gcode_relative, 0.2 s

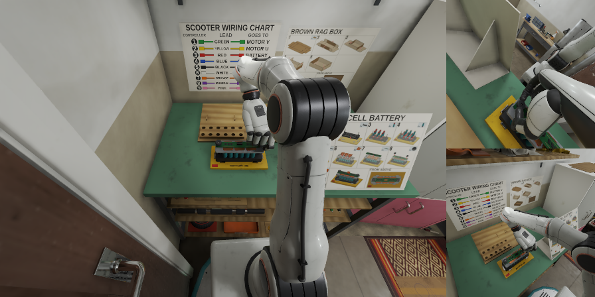R 512 -29 94, -2 -2 -100, -96 -28 3, 9, tips 25 45 154, 25 86 156, 9 64 89, -14 61 80, -31 59 72. Base. Camera 20 152 635, 66 -3 -75, -5 -100 0

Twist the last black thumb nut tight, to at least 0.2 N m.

G91 G1 X0.5 Y-0.2 Z0.0 A0.0 B0.0 C-18.3 S0.0
